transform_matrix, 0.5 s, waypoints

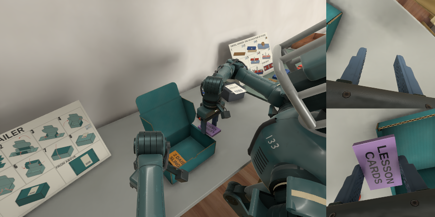R 331 -80 128, 2 -2 -100, 41 91 -1, 54. L 396 268 152, 18 0 -98, 5 100 0, 45. Base. Camera 184 451 633, 47 -66 -59, -85 -52 -10
right matrix: -0.912 0.411 0.016 0.331 0.411 0.912 -0.016 -0.080 -0.021 -0.008 -1.000 0.128; gripper: 0.054
left matrix: -0.983 0.051 0.178 0.396 0.051 0.999 -0.005 0.268 -0.178 0.005 -0.984 0.152; gripper: 0.045
base: 0.000 0.000 0.000

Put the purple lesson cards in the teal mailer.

right matrix: -0.910 0.412 0.042 0.375 0.411 0.911 -0.025 -0.010 -0.048 -0.005 -0.999 0.088; gripper: 0.052
left matrix: -0.982 0.052 0.179 0.396 0.052 0.999 -0.007 0.268 -0.179 0.002 -0.984 0.151
